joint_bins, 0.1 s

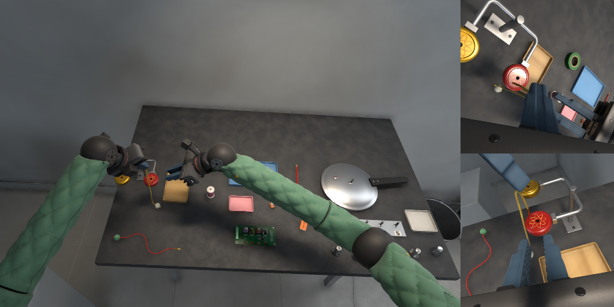R joints 57 -12 -69 73 -111 52 -24, 677 546 160, -4 81 -59, 100 5 0, 18. L joints -9 68 17 111 80 -72 -135, 666 625 200, 48 -26 -84, 41 -78 47, 0. Torso joints 738. Camera 130 299 995, 63 6 -78, 16 -99 5

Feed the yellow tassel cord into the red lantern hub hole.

128 128 128 128 128 128 128 42 128 128 128 128 128 128 128 2 128
